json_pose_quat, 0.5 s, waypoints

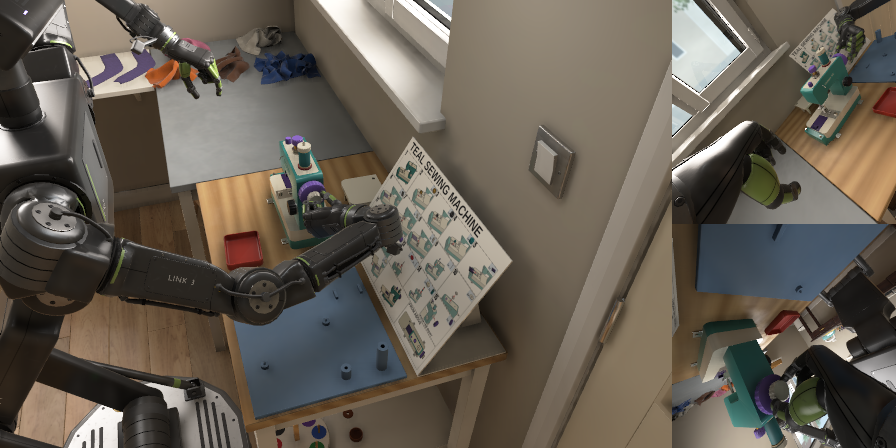R 500 75 169, 0 100 1, -84 0 -54, 14, tips 15 26 124, 15 67 126, 6 45 63, -10 42 56, -22 42 51. L 331 494 256, 16 -7 -99, -89 42 -17, 29, tips 15 -16 124, 15 -77 125, 6 -43 74, -10 -40 66, -21 -39 60. Base. Camera 259 -878 930, 22 73 -64, 95 -30 -1
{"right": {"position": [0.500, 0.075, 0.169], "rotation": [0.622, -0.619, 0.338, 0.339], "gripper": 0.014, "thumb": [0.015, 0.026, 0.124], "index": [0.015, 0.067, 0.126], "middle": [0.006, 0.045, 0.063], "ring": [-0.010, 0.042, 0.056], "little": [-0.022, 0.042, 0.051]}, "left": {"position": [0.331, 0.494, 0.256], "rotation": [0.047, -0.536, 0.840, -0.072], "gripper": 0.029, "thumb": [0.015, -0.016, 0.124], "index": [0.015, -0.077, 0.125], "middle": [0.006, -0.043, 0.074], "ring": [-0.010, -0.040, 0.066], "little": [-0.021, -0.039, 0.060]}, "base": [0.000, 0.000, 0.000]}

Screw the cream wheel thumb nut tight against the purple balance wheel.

{"right": {"position": [0.501, 0.075, 0.169], "rotation": [0.614, -0.609, 0.353, 0.356], "gripper": 0.012, "thumb": [0.015, 0.025, 0.124], "index": [0.015, 0.068, 0.126], "ring": [-0.010, 0.041, 0.056], "little": [-0.021, 0.042, 0.050]}, "left": {"rotation": [0.047, -0.536, 0.840, -0.073], "thumb": [0.016, -0.016, 0.124]}}
